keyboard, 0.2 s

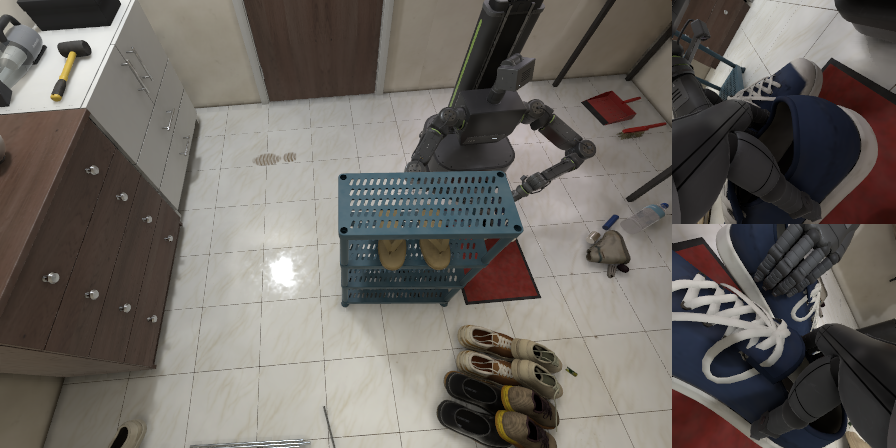R 692 1384 769, 1 96 -27, 100 0 2, 75, tips 12 -3 105, 18 86 105, 3 82 106, -11 82 103, -24 78 91. L 817 1383 863, 2 98 -18, 100 0 8, 73, tips 13 8 104, 17 -79 106, 4 -78 106, -10 -78 103, -23 -73 92. Base. Camera 1559, -3 87 49, 100 3 0

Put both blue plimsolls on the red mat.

R> a1 f41 w9 q1 x15 L> a4 f40 w21 x15
